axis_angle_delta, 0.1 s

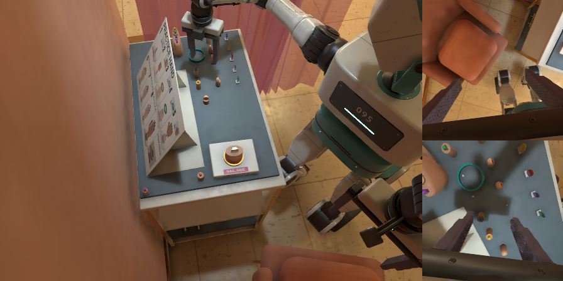R 267 -541 871, 0 1 -100, -53 85 1, 75. L 395 194 1077, 0 0 -100, 0 -100 0, 128. Base. Camera 709 115 1742, -26 -37 -89, -80 59 -1

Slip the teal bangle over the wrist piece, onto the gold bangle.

right position: -1.8 -5.3 -1.4; rotation: -0.04 -0.02 -1.00 10.0
left position: 0.0 0.0 0.0
base: 0.0 0.0 0.0
